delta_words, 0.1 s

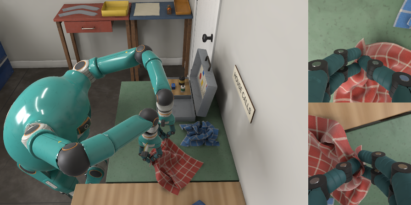R -34 886 663, 0 100 0, -97 0 22, 0, tips 0 -8 146, 12 6 147, -12 5 147. L 29 918 817, 0 100 0, 96 0 -27, 0, tips 0 7 146, 12 -6 147, -12 -5 146. Base. Camera 1014, -1 66 75, 100 2 0

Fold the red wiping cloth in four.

R right 27 up 38 away 2 ccw 8t500510495i500492496m500493497 L right 5 up 45 away 19 ccw 2t500490495i500509496m500505498 B500500500
